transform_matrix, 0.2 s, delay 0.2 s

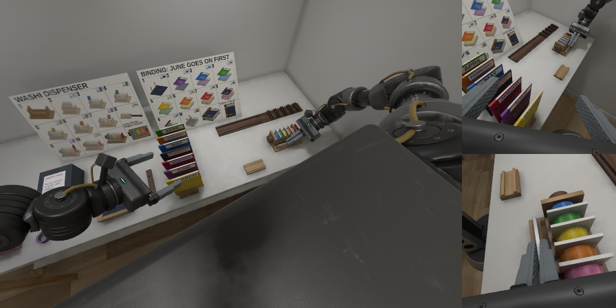R 373 -502 839, 12 76 -64, 99 -16 0, 5. L 377 27 1089, 29 -80 -53, -95 -30 -7, 110. Base. Camera 106 -32 1537, 43 -25 -87, -50 -87 0
right matrix: 0.105 0.987 0.125 0.373 0.630 -0.163 0.760 -0.502 0.770 -0.001 -0.638 0.839; gripper: 0.005
left matrix: 0.105 -0.952 0.287 0.377 -0.520 -0.298 -0.801 0.027 0.848 -0.065 -0.526 1.089; gripper: 0.110
base: 0.000 0.000 0.000

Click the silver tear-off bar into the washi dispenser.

right matrix: 0.105 0.987 0.125 0.373 0.632 -0.164 0.757 -0.502 0.768 -0.001 -0.641 0.826; gripper: 0.000
left matrix: 0.106 -0.952 0.287 0.378 -0.520 -0.299 -0.800 0.026 0.847 -0.065 -0.527 1.089
base: 0.000 0.000 0.001
